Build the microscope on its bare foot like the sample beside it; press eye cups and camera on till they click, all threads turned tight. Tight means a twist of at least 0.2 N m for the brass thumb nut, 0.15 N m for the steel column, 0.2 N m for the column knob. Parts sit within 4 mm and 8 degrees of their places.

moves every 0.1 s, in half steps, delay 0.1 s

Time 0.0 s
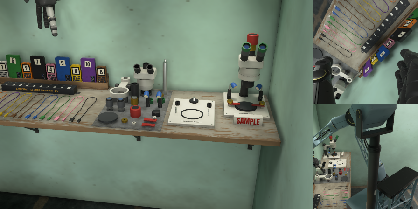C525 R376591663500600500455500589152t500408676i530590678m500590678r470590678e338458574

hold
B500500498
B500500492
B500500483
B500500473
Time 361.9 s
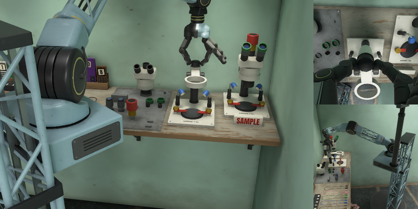C525 R545622632501600499598499480037t500468676i530624657m500529678r470625657e460517562

R500500500500574500500t500503499i500500501m500496499
R500500500500592500500t500511497i500497503m500487496r500495505
R500500500500596500500t500517495i500493506m500478492r500493506
R501500498500594500500t500518494i500493506m500475490r500493506
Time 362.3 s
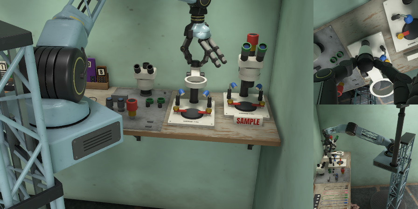C525 R546622632500600499570499429033t500470676i530622659m500527678r470622660e457521564

R499498497501594498500t500518494i500492506m500474490r500490508e472532518
R499498497501592498500i500492506r500493505
R498498499500592500500i500492506r500495503
R498498499502590501500i500492505
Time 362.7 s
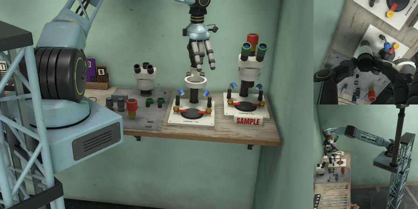C525 R545622632501600499513499401033t500471675i530612667m500526678r470608671e453526567

R498498499500590500500i500492505r500501499
R498498499500590500500i500492505r500503498
R498498499500592500500i500492505
R498498499502592501500i500492504
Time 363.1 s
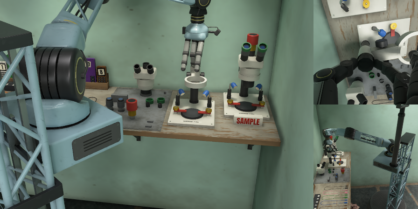C525 R545622632500600499452500412033t500471675i530603673m500526678r470604673e451530569

R497498501501592498500
R499498502500590500500
R497498501500590500500i500497501
R499498502500590500500
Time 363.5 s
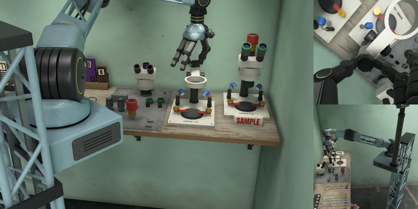C525 R545622632500600499409500458033t500471675i530597675m500526678r470604673e449534570

R499498502501592498500
R499498502501592498500
R499496502501590498500
R499498504500588500500
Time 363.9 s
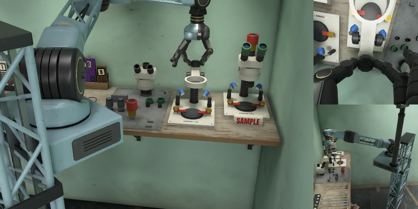C525 R545622632501600499402501521033t500471675i530595676m500526678r470604673e447538571

R499498504500588500500
R501496503501588498500
R501498503501588498500
R501498503503588499500
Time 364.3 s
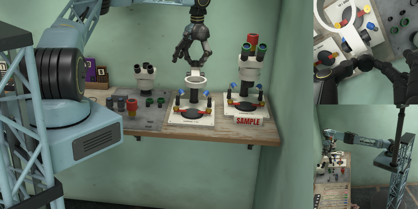C525 R545622632501600499432501573033t500470676i530595676m500526677r470604673e446541572

R501498503500588500500
R501496503500588500500
R501498503500588500500e498520506
R501496503501588498500
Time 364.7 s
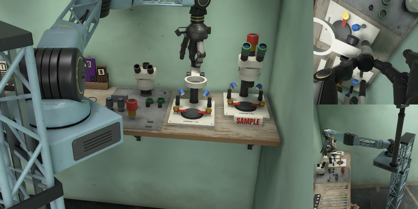C525 R545622632500600500479501598033t500470676i530595676m500526677r470604673e446543573

R501498503501588498500
R502498501500588500500
R504496501500588500500e500528504
R504498501500576500500e498538506
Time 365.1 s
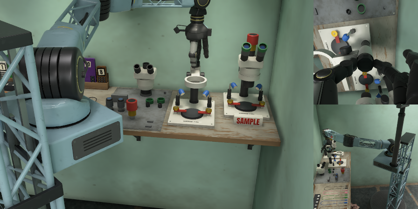C525 R545622632501600500547500589033t500470676i530595676m500526677r470604673e445548574

R502498501500546500500
hold
R502496501500502500500
hold
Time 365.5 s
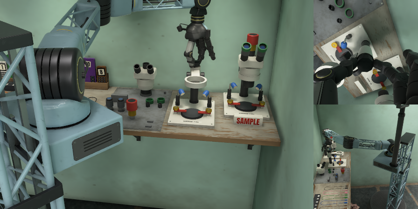C525 R545622632501600500564500577033t500470676i530595676m500526677r470604673e445552575

Rt500517495m500478492
R502496501500498500500t500508498m500490497r500502499
R502496501500496500500t500499500m500500501r500501500
R502498501500472500500m500501500
R500498500500440500500e503480497
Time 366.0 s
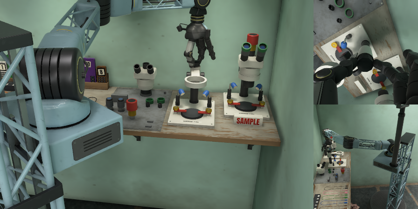C525 R545622632501600500563500577035t500469676i530595676m500526678r470605672e445551575

R500498500500416500500t500500499m500501499
R501498498500410500500t500499500i500502499m500502500r500502499
R503500499500410500500t500497500m500505500
R500500500500412500500m500504500
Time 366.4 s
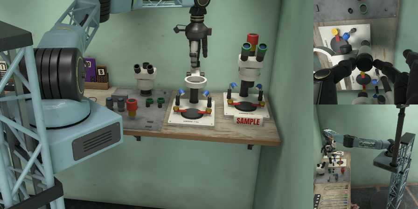C525 R545622633501600500519500598039t500466676i530595676m500528678r470604673e445548574

R498500499500412500500
R498498499498412499500i500502499r500501499
R500498500498412499500t500501500i500514493m500501500r500510493
R500500500500412500500t500501500i500517490r500514489
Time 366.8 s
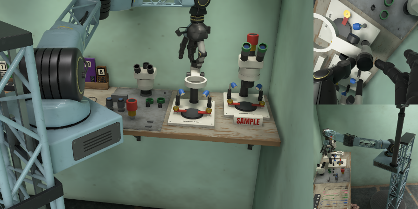C525 R545621633501600500452501587044t500464676i530598675m500532678r470606672e446544573

R501500498500412500500i500516490r500514489e501492498
R499500497500412500500i500515489r500509492
R499500497500412500500i500511491r500509492
R501500498500412500500i500508494
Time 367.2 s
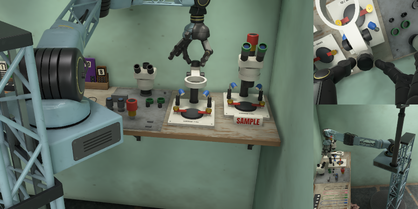C525 R545622632501600500410501543044t500465676i530619662m500532678r470617664e446542573

R501498498500412500500
R500500500498412499500
R501500498498412499500r500503497
R501498498500412500500
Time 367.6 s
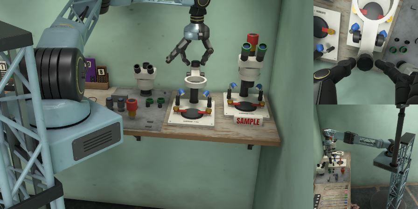C525 R545622632501600500401501483044t500465676i530624657m500532678r470619662e447539572

R501498498500412500500
R500500500500412500500r500503497
R500500500500412500500
R501498498500410500500e506484496
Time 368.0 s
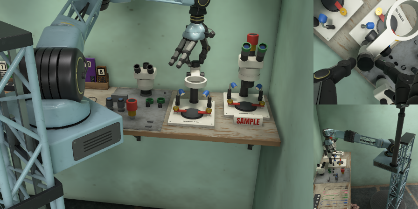C525 R545622632501600500424501435044t500465676i530624657m500532678r470617664e448536571

R501498496500410500500
R500500500500408500500r500506495
R502500501500408500500
R503498499500408500500
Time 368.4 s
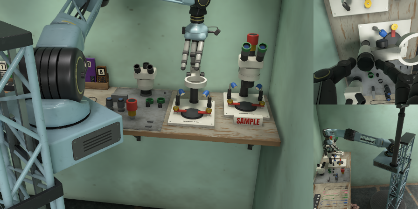C525 R545622632501600500486500401044t500465676i530624657m500532678r470616664e450531569

R501500498500410500500r500505496
R500500500500410500500r500505496
R500500500498408499500r500505496
R502498501500408500500r500504496
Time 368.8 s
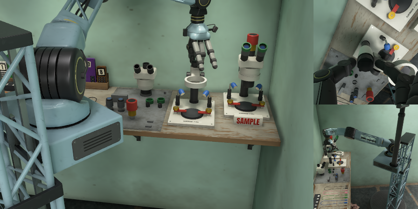C525 R545622632501600500547500412044t500465676i530624657m500532678r470621660e452527567

R500498500500408500500e513484494
R501498498500410500500
R500500500500408500500
R499500502500424500500
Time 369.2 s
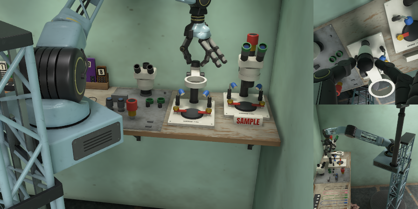C525 R546622632501600500591499458044t500465676i530624657m500532678r470624657e455523566

R502498501500458500500
hold
hold
hold
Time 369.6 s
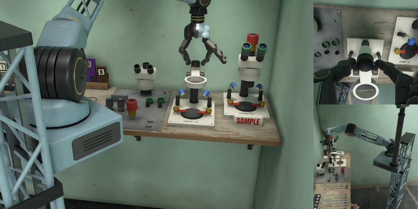C525 R546622632501600500599499484044t500465676i530624657m500532678r470624657e456522565

R499500497500502500500t500502500m500499500
R499500497500504500500t500505500m500496500
R501500498500506500500t500505500
R500500500500514500500t500505500m500496500
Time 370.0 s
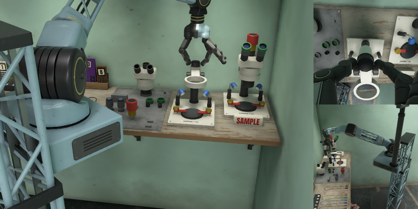C525 R545622632501600500598499481038t500468676i530624657m500530678r470624657e456522565

R500500500500542500500t500501500m500496501e490518509
R501500498500572500500t500502499m500499500
R501500498500588500500t500508498i500498501m500490497r500497503e482530515
R500500500500590500500t500515495i500495505m500481493r500493506
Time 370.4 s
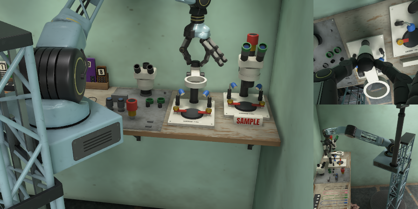C525 R545622632501600500582499443036t500469676i530624658m500528678r470624657e453526567

R500500500500590500500t500519494i500493506m500474490r500493506
R500498500500592500500i500492506r500492506
R501498498500592500500t500518494i500492506r500492506
R498498499500592500500i500492506r500492506
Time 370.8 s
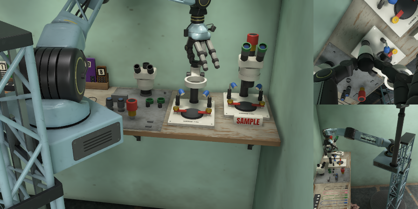C525 R545622632500600499532499405034t500470676i530615665m500527678r470615665e451530569

R498498499500590500500i500492505r500492505
R499498497500590500500i500492505r500492505
R500498500500592500500i500492505r500492505
R500498500501592498500i500492505r500492505
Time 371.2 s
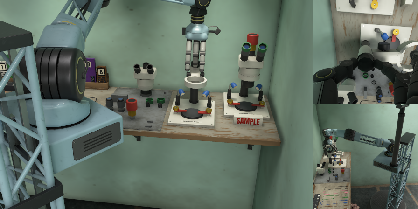C525 R545622632500600499477500403033t500470676i530606671m500527678r470606671e449533570

R498498499501592498500
R498498499500590500500
R498498499500590500500e491522507
R498498499500590500500
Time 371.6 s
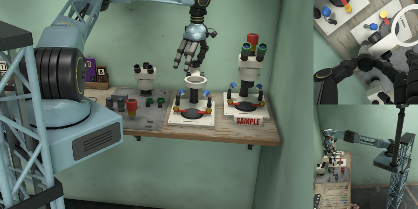C525 R545622632501600499424500435033t500471676i530600675m500527678r470600675e448537571

R497498501500590500500
R499498502502588501500
R499498502503586499500
R497498501501586498500
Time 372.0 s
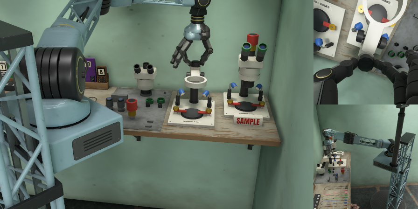C525 R545622632501600500400501499033t500471676i530599675m500527677r470599675e446541572

R499498502500588500500
R499498502500588500500
R499498502500588500500
R499498502500588500500
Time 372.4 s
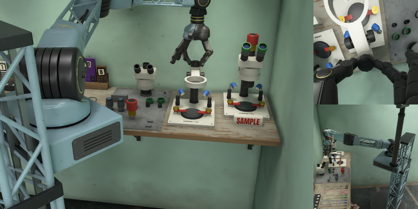C525 R545622632501600499414501551033t500470676i530599675m500527677r470599675e446543573

R499498502500588500500
R499498502501588498500
R499498502501588498500e496518505
R501498503500588500500
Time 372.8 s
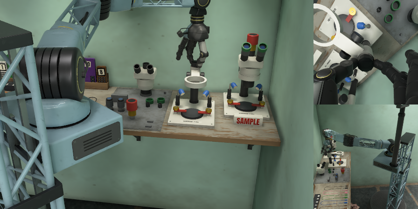C525 R545622632501600500466501594033t500470676i530599675m500527677r470599675e445547574

R501498503500586500500
R501498503502586501500
R501498503503588499500
R501498503500588500500
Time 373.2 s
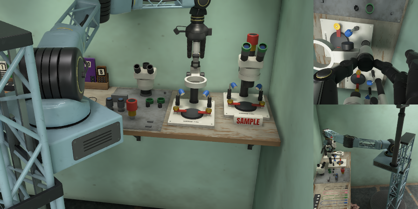C525 R545622632500600500518500598033t500470676i530599675m500527677r470599675e445549574

R501498503500586500500e499524504
R501498503500560500500
R501498503500528500500
hold
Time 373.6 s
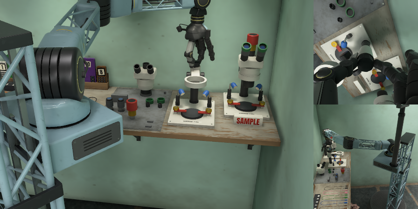C525 R545622632501600499563500577033t500470676i530599675m500527677r470599675e444552575

hold
hold
R500500500500500500500
hold
hold
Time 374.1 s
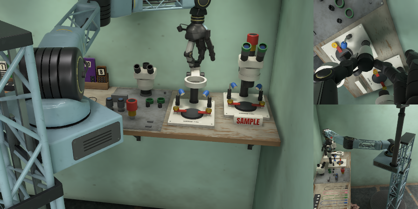C525 R545622632500600499564500577033t500470676i530599675m500527677r470599675e445552575

hold
R500500500500500500500
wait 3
R502498501500498500500t500514496m500480493
R501498503500490500500t500506499m500492498
R501498503500462500500t500499500m500501500e501482496
R499498502500432500500
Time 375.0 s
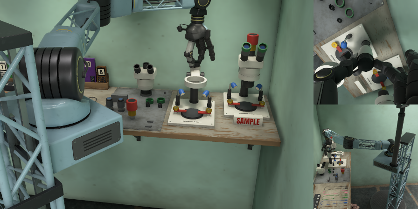C525 R545622632501600499562500578034t500469676i530599675m500527677r470599675e445552575

R499498502500414500500m500501500
R500500500500410500500t500500499m500501500
R500500500500410500500t500499499m500503500
R501498498500412500500t500498499
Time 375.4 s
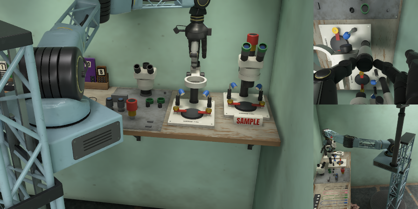C525 R545622633501600500507500600039t500466676i530599675m500528678r470599675e445548574

R501498498500412500500m500503500
R500500500500412500500
R500500500500410500500
R500500500500412500500i500509494m500501500r500509494
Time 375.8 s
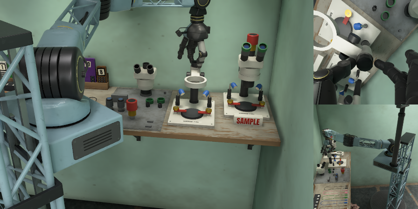C525 R545622633501600500448500585043t500465675i530599675m500531678r470599675e445545573

R499500497500412500500i500513492r500513492
R499500497498412499500i500512492r500512492
R501498498500412500500i500513491m500501500r500512491
R501498498500412500500i500511492r500511492e503494499
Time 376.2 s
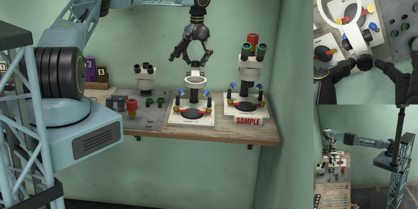C525 R545622632501600500408501539044t500465675i530611667m500532678r470611667e446541573

R501498498500412500500i500509493r500509493
R498502499500412500500i500506495r500507495
R500500500500412500500
R501500496500412500500i500503498r500503498
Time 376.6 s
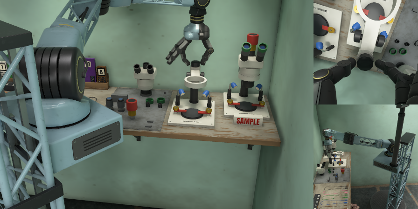C525 R545622632500600500402500479045t500465675i530622659m500533678r470623659e447539572

R503498499500412500500
R501498498500412500500
R501500498500412500500t500500501i500501499r500501499
R500500500500410500500
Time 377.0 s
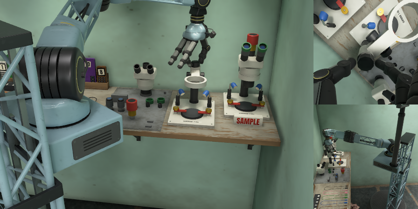C525 R545622632500600500427500431045t500465675i530623659m500533678r470623658e448536571

R500498500500408500500
R501498498500408500500
R501500498500408500500
R503500499500410500500
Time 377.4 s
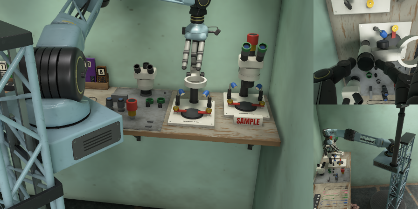C525 R545622632500600500490500400045t500465676i530623659m500533678r470623658e450531569

R502500501500410500500
R502498501500408500500
R500498500500408500500
R500500500500408500500
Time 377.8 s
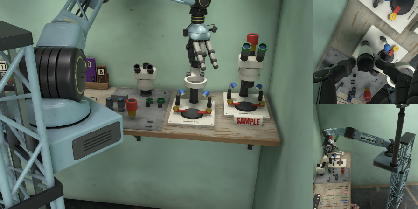C525 R546622632500600500545499411045t500465676i530623659m500533678r470623658e452528568

R500500500500408500500e509484493
R502498501500408500500
R500500500500410500500
R500500500500434500500
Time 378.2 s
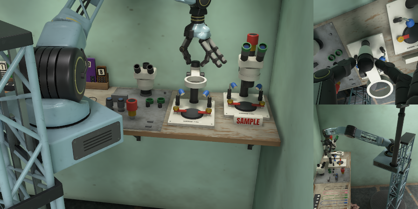C525 R545622632501600500590499456045t500465676i530623659m500533678r470623658e454525566

hold
R500498500500494500500
hold
R501500498
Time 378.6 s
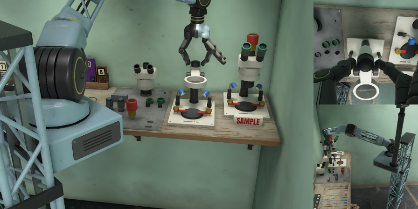C525 R546622632501600500599499484045t500465676i530623659m500533678r470623658e456523565

Rt500503500m500498501
R501500498500502500500t500506500m500496501
R501500498500504500500m500495500
R501500498500506500500t500506500m500494500
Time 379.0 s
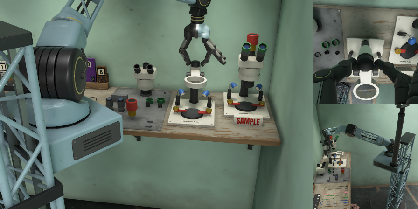C525 R546622632501600500598499482038t500468676i530623659m500530678r470623658e456523565

R500498500500518500500t500500499m500494500
R501500498500548500500t500503499m500497499
R501500498500576500500t500512496i500499501m500483494r500499501
R500500500500590500500t500522493i500496504m500471488r500496504e477534515
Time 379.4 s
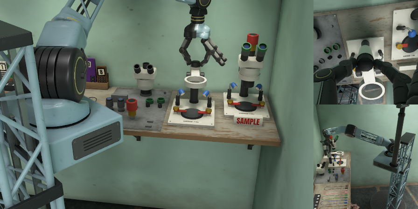C525 R546622632501600499589499454034t500469676i530623659m500527678r470623659e454524566

R500500500500594500500t500527490i500492507m500464483r500492507
R500498500500594500500i500491507r500491507
R501498498500592500500i500492506m500463483r500492506
R501498498500592500500i500492506r500492506
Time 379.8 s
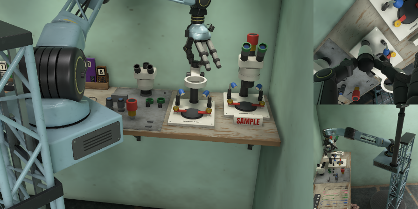C525 R545622632500600499550499413032t500471676i530615665m500526678r470615665e451529569

R498498499501592498500i500493505r500492505
R498498499501592498500
R498498499500592500500i500499501r500497501
R500498500502590501500r500496502
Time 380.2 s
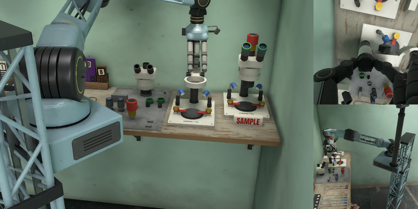C525 R545622632501600499488499401032t500471676i530607671m500526678r470606671e449533570

R500498500502588501500r500494503
R498496499500588500500r500493504e489522507
R500498500500590500500
R500496500501590498500i500501499r500496502
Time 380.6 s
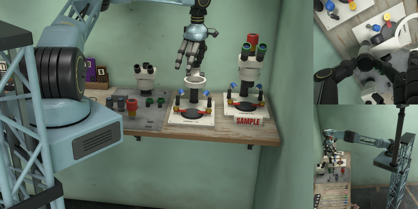C525 R545622632500600499432500426032t500471676i530607671m500526678r470600674e448537571

R498496499501588498500
R499498502500588500500
R499496502502588501500
R500496500500588500500r500498500
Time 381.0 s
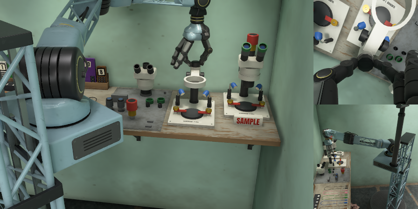C525 R545622632500600499402500479032t500471676i530603673m500526678r470597676e446541572

R499496502501588498500
R499496502501590498500
R499496502501590498500
R499496502500588500500
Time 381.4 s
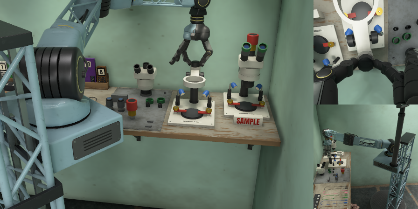C525 R545622632501600500408501540032t500471676i530603673m500526678r470595676e446543573

R499496502500588500500
R499496502501582498500
R499496502501572498500e494518504
R499496502500566500500
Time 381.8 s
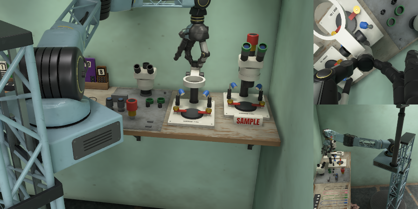C525 R545622632501600500451500587032t500471676i530603673m500526678r470595676e445547574

R501496503500562500500
R501496503500562500500
R499496502501562498500
R501496503501562498500
